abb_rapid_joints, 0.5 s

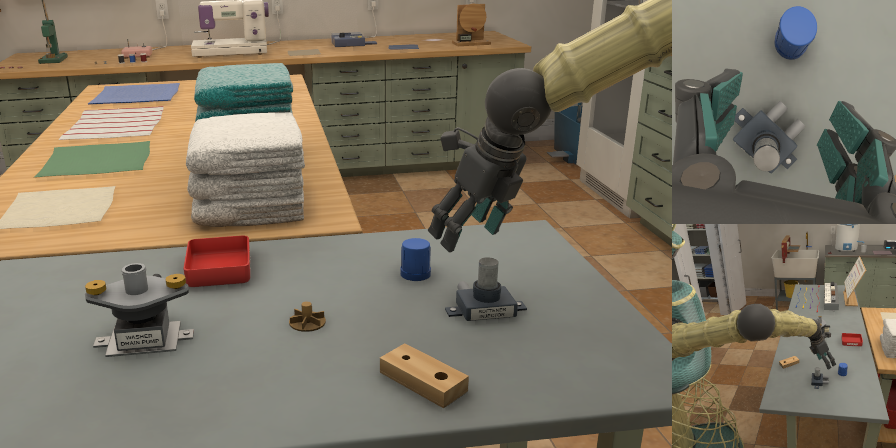R joints 121 34 46 108 86 46 58, 801 -134 123, 38 8 -92, 25 -97 2, 83. Torso joints 696. Base. Camera -74 411 563, 86 -33 -39, -37 -93 -3
MoveAbsJ [121.1,34.4,45.8,108.2,85.8,46.1,57.9], vmax, fine, tool0;
g_MoveTo 82.6;
Set_torso [695.9];
Set_base [0.0,0.0,0.0];

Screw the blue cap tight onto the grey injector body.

MoveAbsJ [112.9,28.2,52.2,89.3,107.0,57.4,22.9], vmax, fine, tool0;
g_MoveTo 81.9;
Set_torso [697.0];
Set_base [0.1,0.0,0.0];
